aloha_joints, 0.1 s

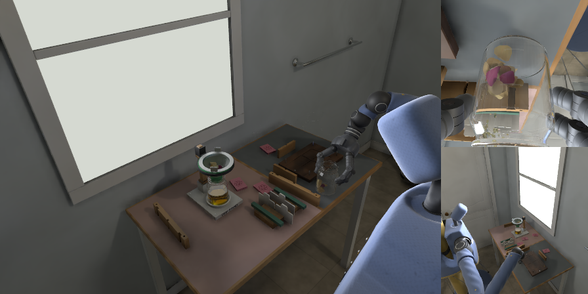R joints 101 84 -92 129 -63 39 -39, 514 -310 87, -8 70 -71, -99 -11 0, 76, tips 0 -52 177, 15 46 178, -15 47 178. Torso joints 462. Base. Camera -103 580 880, 72 -44 -53, -56 -83 -7
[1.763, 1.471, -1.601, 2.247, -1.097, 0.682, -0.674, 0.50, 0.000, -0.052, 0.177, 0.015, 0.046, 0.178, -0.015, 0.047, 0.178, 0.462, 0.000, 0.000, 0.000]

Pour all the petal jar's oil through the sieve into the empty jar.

[1.748, 1.474, -1.606, 2.248, -1.089, 0.666, -0.681, 0.40, 0.000, -0.028, 0.173, 0.015, 0.028, 0.175, -0.015, 0.028, 0.175, 0.462, 0.000, 0.000, 0.000]
